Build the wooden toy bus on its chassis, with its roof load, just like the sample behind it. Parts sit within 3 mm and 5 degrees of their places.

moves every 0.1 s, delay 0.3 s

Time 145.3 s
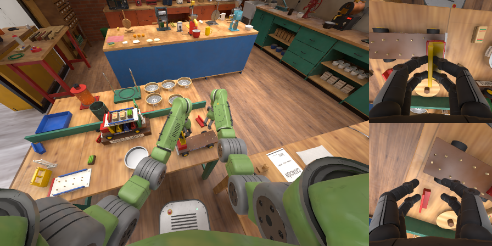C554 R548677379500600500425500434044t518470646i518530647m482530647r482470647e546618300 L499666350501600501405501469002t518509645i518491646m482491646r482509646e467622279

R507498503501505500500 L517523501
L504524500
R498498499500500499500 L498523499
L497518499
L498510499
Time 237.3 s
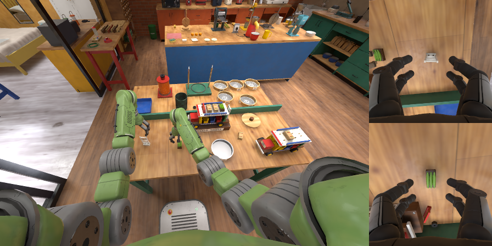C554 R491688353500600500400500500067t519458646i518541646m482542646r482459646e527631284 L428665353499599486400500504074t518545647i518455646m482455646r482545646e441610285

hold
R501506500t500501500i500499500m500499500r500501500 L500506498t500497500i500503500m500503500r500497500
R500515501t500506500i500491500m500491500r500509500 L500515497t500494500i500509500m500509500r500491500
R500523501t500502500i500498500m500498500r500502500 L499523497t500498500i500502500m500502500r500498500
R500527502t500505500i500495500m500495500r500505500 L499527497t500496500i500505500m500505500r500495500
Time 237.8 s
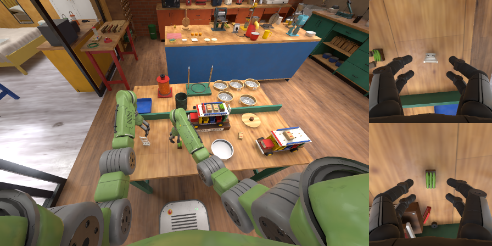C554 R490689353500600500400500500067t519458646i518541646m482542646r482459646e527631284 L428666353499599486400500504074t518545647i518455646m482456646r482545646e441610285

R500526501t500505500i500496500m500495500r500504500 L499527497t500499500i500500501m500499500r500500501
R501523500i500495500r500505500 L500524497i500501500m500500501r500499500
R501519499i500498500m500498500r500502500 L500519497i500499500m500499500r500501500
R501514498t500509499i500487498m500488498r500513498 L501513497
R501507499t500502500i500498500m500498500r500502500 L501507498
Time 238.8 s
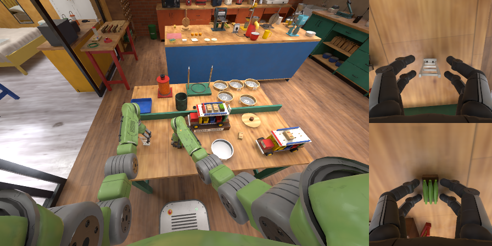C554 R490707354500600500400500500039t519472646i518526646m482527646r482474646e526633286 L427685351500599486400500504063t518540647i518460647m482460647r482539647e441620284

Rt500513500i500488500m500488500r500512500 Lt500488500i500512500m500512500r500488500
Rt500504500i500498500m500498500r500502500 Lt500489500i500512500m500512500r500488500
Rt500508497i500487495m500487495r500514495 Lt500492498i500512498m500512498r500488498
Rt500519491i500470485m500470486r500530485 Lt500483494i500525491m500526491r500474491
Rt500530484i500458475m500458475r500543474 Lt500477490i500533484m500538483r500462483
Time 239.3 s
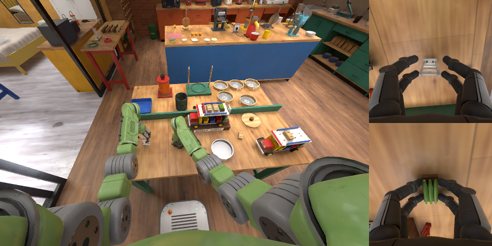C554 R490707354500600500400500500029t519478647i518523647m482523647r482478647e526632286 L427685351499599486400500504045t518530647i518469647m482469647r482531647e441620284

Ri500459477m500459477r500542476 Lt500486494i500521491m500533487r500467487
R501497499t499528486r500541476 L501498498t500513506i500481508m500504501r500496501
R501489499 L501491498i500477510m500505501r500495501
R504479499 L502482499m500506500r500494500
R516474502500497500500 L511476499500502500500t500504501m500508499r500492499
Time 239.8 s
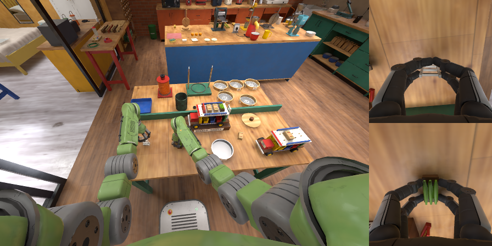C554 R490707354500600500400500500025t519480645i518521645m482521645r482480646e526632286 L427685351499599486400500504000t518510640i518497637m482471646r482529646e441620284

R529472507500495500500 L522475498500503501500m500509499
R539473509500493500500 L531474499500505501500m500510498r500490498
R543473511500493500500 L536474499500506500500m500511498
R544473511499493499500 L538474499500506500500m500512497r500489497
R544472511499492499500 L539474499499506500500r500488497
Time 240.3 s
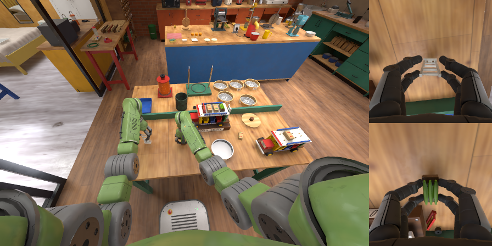C554 R499695357500600500400500495025t518480645i518521645m482521645r482480646e529632285 L433674351498599487400499507033t518525647i518475646m482470648r482530648e443617283

R543472511500492499500 L538474499499506499500m500513497r500487497
R542472511500492499500 L537474499500506499500m500514496r500486496
R543471511500492500500 L537474499500506500500r500485496
R543472511500492500500 L537474499500506500500m500515496r500484496e515476505
R543472511500492499500 L537473498500506499500m500516496r500484496e515473505
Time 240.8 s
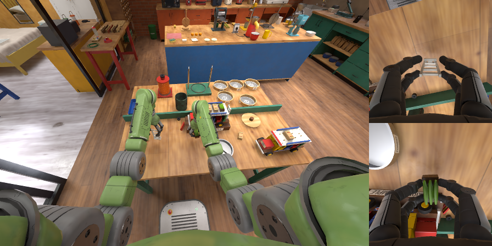C554 R522681363500600500402500480025t518480645i518521645m482521645r482480646e537629287 L453660351497599487402499519034t518525647i518475646m482471648r482530648e450610283

R543472511500493499500 L537473498500506499500m500517495r500483495e516476506
R543472511500493499500 L537474499500506500500m500518495r500482495
R542472510500492499500 L537474499500506500500r500481495
R542471511500492499500 L536474499499506500500m500519495
R541472510500492500500 L535475499499506500500m500520494r500480494
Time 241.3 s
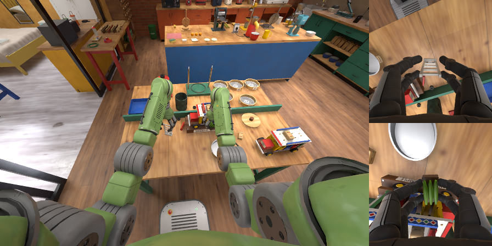C554 R545666370499600500406500466025t518480645i518521645m482521645r482480646e545622293 L474646351495599488405499530034t518525647i518475646m482471647r482529647e458598284

R538474510500493500500 L532477498500506499500m500521494r500479494
R534477508500494499500 L527480498500505499500
R526481505500495499500 L520484498500503500500m500522493r500478493
R517486503 L513489498500502500500m500523493r500477493
R508492501501498500500 L506494498r500476493
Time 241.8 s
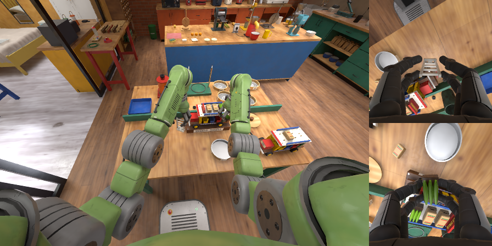C554 R567652376499600500412499453025t518480645i518521645m482521645r482480646e555610301 L492633351494599487409499541034t518525647i518475646m482471647r482529647e468587288

R501497499501499499500 Lm500524492r500476492
Lm500525492r500475492
Lr500474492
Lm500526491r500474491
Lm500527491r500473491
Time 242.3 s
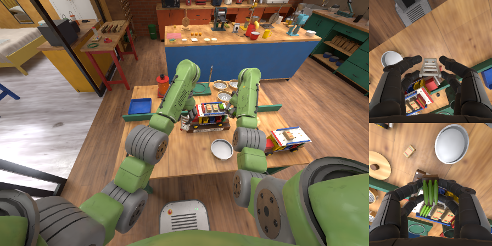C554 R574647377500600500414500449025t518480645i518521645m482521645r482480646e558605304 L498630351493599487410499543034t518525647i518475646m482471647r482529647e471583289

R499499499 L498500499r500472491
R498499498 Lm500528490r500472490
R497499498 Lr500471490
L498499498m500529490r500470490
Lm500530489r500470489
Lr500469489
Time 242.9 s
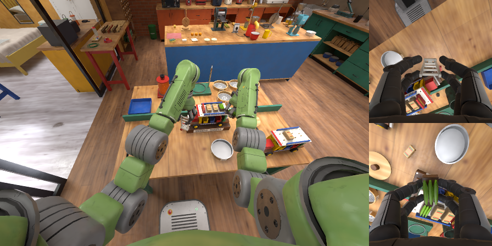C554 R574647377500600500414500450025t518480645i518521645m482521645r482480646e558605304 L498630351493599487410499543034t518525647i518475646m482471647r482529647e471583289

Lm500531489r500468489
Rt501527486i499459477m499459477r499540477 Lr500468488 B501500498
Lm500532488r500467488 B505496491
Ri499459477m499459478r499540477 Lm500533488 B510491481
Ri499459477m499460478r499540477 Lm500533487r500466487 B516485471
R503502501499500501500i499459477m499460478r499540477 L503501501500501500500m500534487 B521481462
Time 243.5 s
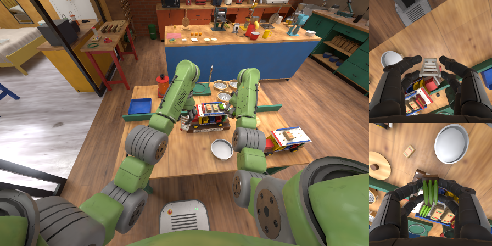C554 R574647377500600500414501450025t518480645i518521645m482521645r482480646e558605304 L497630351493599487410499543034t518525647i518475646m482471647r482529647e471583289

R504502502 Lr500465487 B526476453
Lm500535486r500464486 B530472445
Lm500536486 B533467438
Lr500463485 B536464432
Lm500537485 B538462428
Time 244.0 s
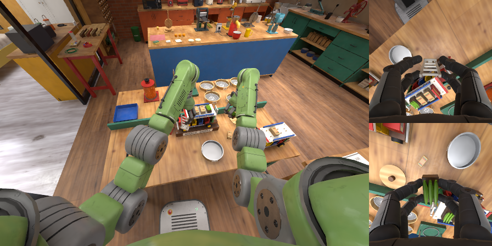C553 R574647378500600500414500450025t519480645i518521645m482521645r482480646e560605305 L498630352494599488410500544034t518525647i518475646m482471647r482529647e472583290

Lr500462485 B540460423
L501499499m500538484r500462484 B540459421
Lr500461484 B541458419
Lm500539484 B542458420
Lm500539483r500461483 B542459421
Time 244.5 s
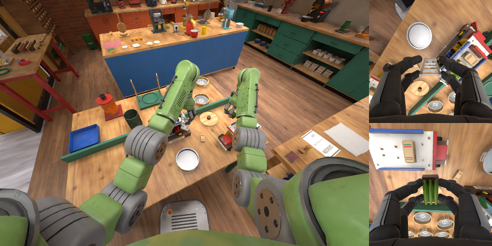C554 R574647377500600500414500450025t519480645i518521645m482521645r482480646e564604304 L498630351494599487410500544034t518525647i518475646m482471647r482529647e476583292

B539461424
R499498497 B537462428
Lm500540483 B535465433
B532469439
B528473446
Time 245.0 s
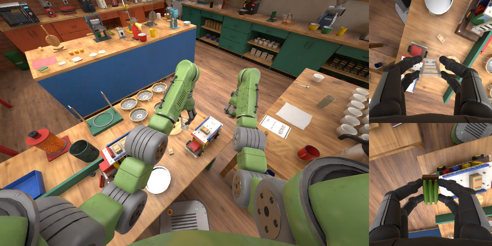C554 R574648377500600500414500450025t519480645i518521645m482521645r482480646e559604302 L498630351493599487410499544034t518525647i518475646m482471647r482529647e471583288

B525477454
B521481463
B515486472
B510491482
B505496492
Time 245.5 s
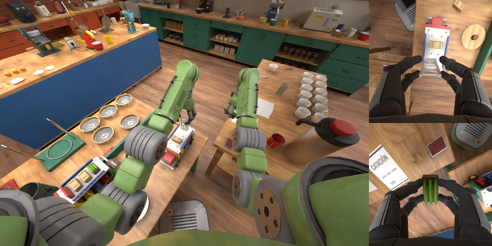C554 R573647377500600500414499450025t519480645i518521645m482521645r482480646e557604303 L497630351493599487410499544034t518525647i518475646m482471647r482529647e470583288

hold
hold
hold
hold
hold
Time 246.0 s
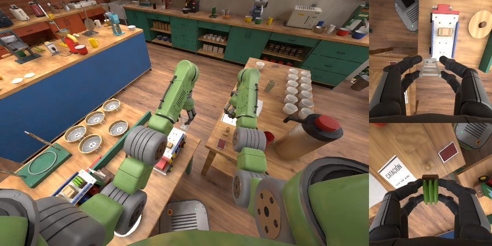C554 R573647377500600500414500450025t519480645i518521645m482521645r482480646e557604303 L497630351493599487410499544034t518525647i518475646m482471647r482529647e470583288

hold
hold
hold
hold
hold
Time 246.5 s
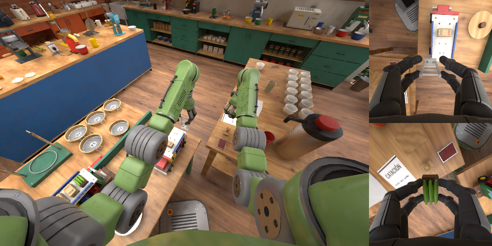C554 R574648377500600500414500450025t519480645i518521645m482521645r482480646e558604304 L497630351493599488410499544034t518525647i518475646m482471647r482529647e471583289

hold
hold
L497503504503500499500
L494509509507500497500
L489516513511501495500
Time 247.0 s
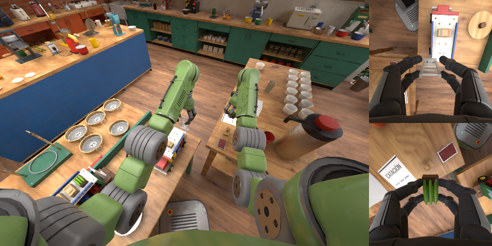C554 R574647377500600500414500450025t519480645i518521645m482521645r482480646e559604304 L497630351493599488410499544034t518525647i518475646m482471647r482529647e471583289

L486522516514501495500
L484528520515500495500
L485534522512501495500
L488535519503501499500
L493534515493500503500
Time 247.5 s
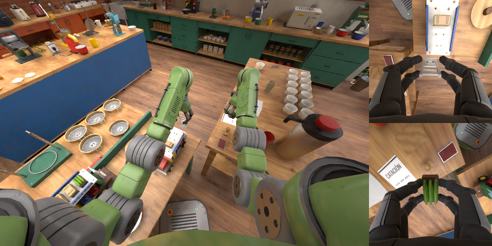C554 R574647377500600500414500450025t519480645i518521645m482521645r482480646e558604304 L494637358499600502410498544034t518525647i518475646m482471647r482529647e467596287

L497528509487500505500
L500523503486500506500
L500523499489500505500
L499526498493500503500
L498524497497500501500
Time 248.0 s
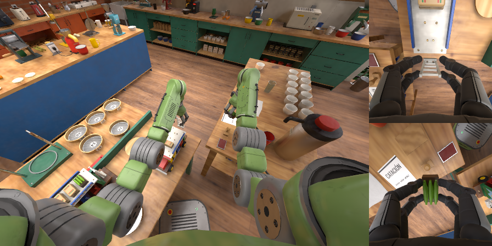C554 R574647377500600500414500450025t519480645i518521645m482521645r482480646e559604304 L489655367499600501411499545034t518525647i518475646m482471647r482529647e467604294

L498518498
L499510498
hold
hold
hold
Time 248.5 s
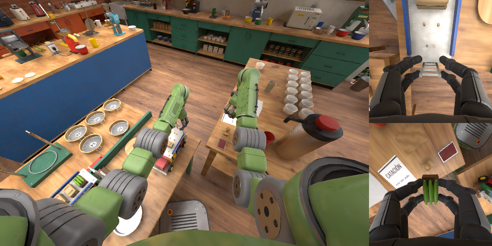C554 R574647377500600500414500450025t519480645i518521645m482521645r482480646e559604304 L489668367493599488411500545034t518525647i518475646m482471647r482529647e469603301

hold
L498499498
L498501498
L498503499499499501500
L499504499
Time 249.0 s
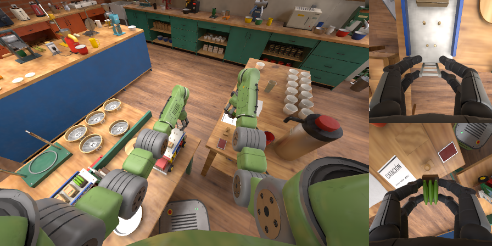C554 R574647377500600500414500450025t519480645i518521645m482521645r482480646e558604304 L489668367493599488411499545034t518525647i518475646m482471647r482529647e469603300

L500504499
L500505499500500500500
L499504499
L498504498
L498504498
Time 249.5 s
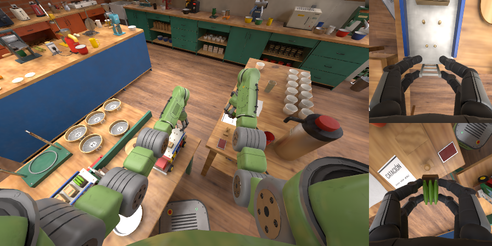C554 R574647377500600500414500450025t519480645i518521645m482521645r482480646e559604304 L489671367492599487410499544034t518525647i518475646m482471647r482529647e470603302

L499504498
L499502498
hold
hold
hold
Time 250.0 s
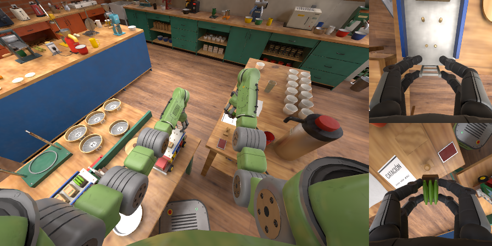C554 R574647377500600500414500450025t519480645i518521645m482521645r482480646e559604304 L489674367492599487410499544034t518525647i518475646m482471647r482529647e470604302

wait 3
Lt500505500i500495500m500536484r500464484
Lt500510500i500490500m500530487r500470487
Lt500512500i500488500m500526489r500474489
L500499498m500524490r500476490
Lm500523491r500477491
Lm500521492r500479492
Lm500520493r500480493
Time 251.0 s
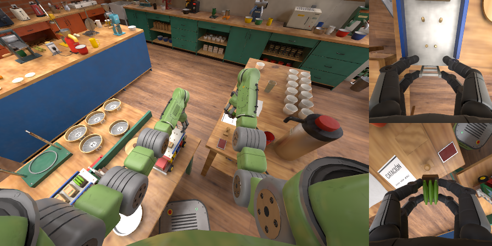C554 R574647377500600500414500450025t519480645i518521645m482521645r482480646e559604304 L489674367493599487410499544051t518534647i518467647m482471646r482529646e470604302

Lm500518494r500482494
L498499498m500517495r500484495
Lm500515495r500485495
Lm500514496r500486496
Lm500512497r500488497
Lm500511498r500490498
Lm500509498r500491498
Lm500508499r500493499
Rt499527487m500459477r500541476 Lm500506499r500494499
Lm500505500r500495500
Lm500503500r500497500
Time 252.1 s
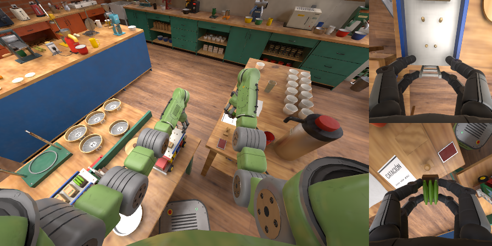C554 R574647377500600500414500450025t519480645i518521645m482521645r482480646e559604304 L489674367492599487410499544059t518538647i518463646m482470645r482530645e470604302

Lm500502500r500498500
Lm500501500r500499500
Lm500499500r500501500
Lm500498500r500502501
Lm500497500r500503501
Lm500495501r500505501
Lm500495501r500505500
hold
Lm500498500
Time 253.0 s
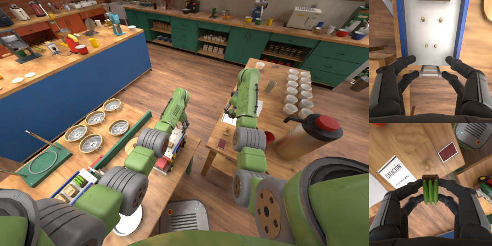C554 R574647377500600500414500450025t518480645i518521645m482521645r482480646e559604304 L489674367492599487410499544059t518538647i518463646m482466646r482534647e470604302

hold
hold
R500499499500501499500 L499488499
R501499500500501498500 L496477498500502499500t500502500i500497500m500497500r500503500
R501498500 L481474494501509496500t500504500i500496500m500496500r500504500e487494492
L465476489501516493500t500502500i500497500m500498500r500502500
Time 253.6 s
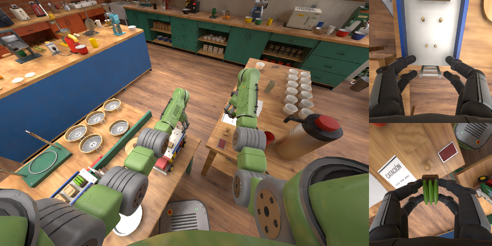C554 R574647377500600500413500450025t518480645i518521645m482521645r482480646e558604304 L489672367493599487410499544059t518538647i518463646m482462647r482538647e470604302

R498498498 L455477485502521491500t500505500i500495500m500495500r500505500
L451476484502523490500t500502500i500497500m500497500r500503500
L449477484503523490500t500507500i500493500m500493500r500507500
L450477485504523491500t500502500i500497500m500497500r500503500
L451478485504524492500t500507500i500493500m500493500r500507500
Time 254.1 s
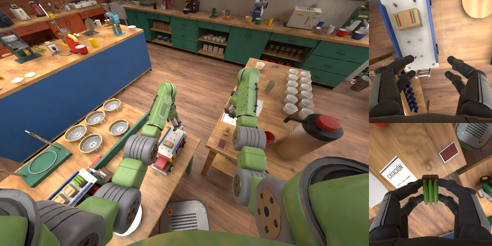C554 R574647378501600500413501450025t518480645i518521645m482521645r482480646e558604304 L472659363503600492428508569070t518543647i518457646m482457647r482543647e457603291

R500499499 L451478485504524492500t500506500i500494500m500494500r500506500
L451478484505523492500
L452478484506523492500
L454479485507521492500e478491493
L458481487506519493500e480494496
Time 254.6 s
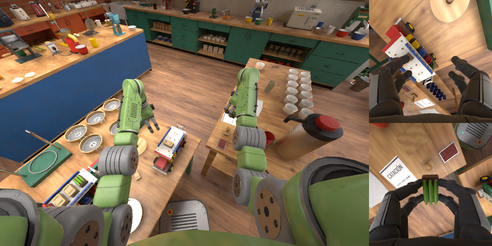C554 R575647378501600500413501450025t518480645i518521645m482521645r482480646e559604305 L446646355517599497465509593087t519552647i518449647m482449647r482551647e443598281

L468486490505515495500e484494500
L479490493504511497500e489496501
L490495496e494499502
L498497498e498499501
L500499498e500499501
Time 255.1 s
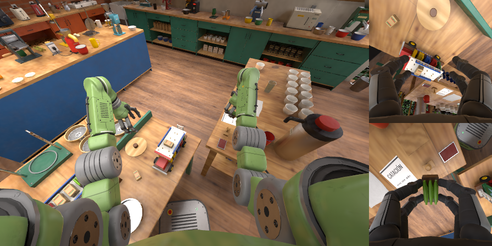C554 R575647378502600500413501450025t518480645i518521645m482521645r482480646e559604305 L427638350528596501497500600088t519552647i518448647m482449647r482552647e434595278

Le500500501
hold
hold
L500499499500501500500
R501498499 L501499500
hold
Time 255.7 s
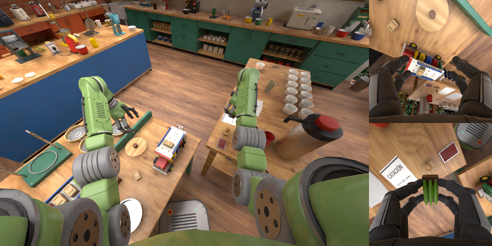C554 R575647378502600500413501450025t518480645i518521645m482521645r482480646e559604305 L426637349528596500498500600088t519552647i518448647m482449647r482552647e434595278

hold
hold
hold
B499501503
B494503513
R499499498 B488506526
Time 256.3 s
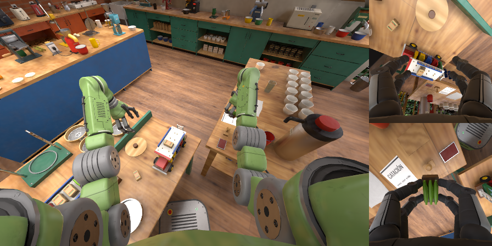C554 R575647378502600500413501450025t518480645i518521645m482521645r482480646e559604305 L427637350528596500498500600088t519552647i518448647m482449647r482552647e434595278

B481508540
B476511552
B471513562
B468514568
B466514572
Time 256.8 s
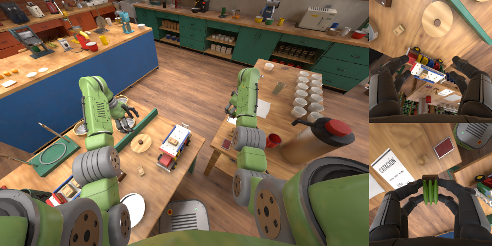C554 R574648377501600499413501450025t518480645i518521645m482521645r482480646e558604302 L426637349527596500499501600088t519552647i518448647m482449647r482552647e433594276

B465515574
B466514573
B468513569
B471512562
B475511553
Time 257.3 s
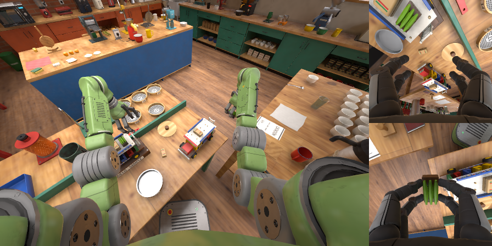C554 R575647378502600500413501450025t518480645i518521645m482521645r482480646e560604304 L427637350528596500498500600088t519552647i518448647m482449647r482552647e435594278

B481509541
B487506529
B494503514
hold
hold
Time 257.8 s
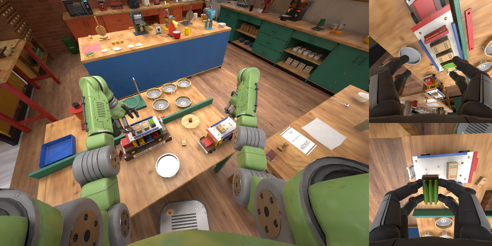C553 R575647379502600500413502450025t518480645i518521645m482521645r482480646e560604306 L427637350528596500498500600088t519552647i518448647m482448647r482552647e435595279

hold
hold
hold
hold
hold
